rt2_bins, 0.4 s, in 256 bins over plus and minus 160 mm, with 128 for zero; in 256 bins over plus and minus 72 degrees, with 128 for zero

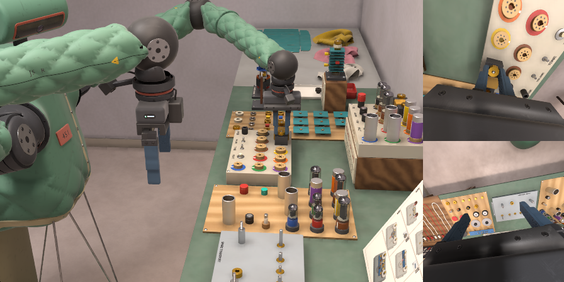R 508 -539 347, 0 0 -100, 0 100 0, 110. L 754 192 81, 0 1 -100, -100 2 0, 22. Base. Camera 676 -1409 793, -8 90 -42, 100 7 -3

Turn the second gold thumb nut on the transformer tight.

0 128 128 128 128 128 128 0 127 128 128 128 128 48 255 128 128 128
